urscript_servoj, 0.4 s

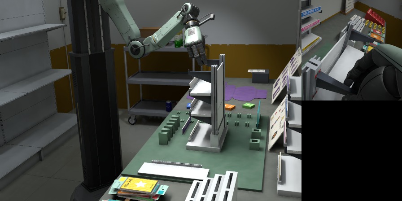R joints -28 24 106 -35 -104 70, 648 183 347, 23 17 -96, 61 -80 0, 14, tips 19 40 148, 30 73 150, 8 73 150, -14 49 77. Torso joints 817. Base. Camera 1916 -996 705, -79 54 -30, 58 81 -5
servoj([-0.4939, 0.4108, 1.8517, -0.6129, -1.8162, 1.2205])
rq_move(224)
set_thumb([0.019, 0.040, 0.148])
set_index([0.030, 0.073, 0.150])
set_middle([0.008, 0.073, 0.150])
set_ring([-0.014, 0.049, 0.077])
set_torso([0.817])
set_base([0.000, 0.000, 0.0000])

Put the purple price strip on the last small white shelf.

servoj([-0.4926, 0.4505, 1.9127, -0.6297, -1.8973, 1.1587])
set_thumb([0.020, 0.039, 0.149])
set_index([0.030, 0.072, 0.150])
set_middle([0.008, 0.072, 0.149])
set_ring([-0.014, 0.049, 0.079])
set_base([0.000, 0.000, 0.0006])
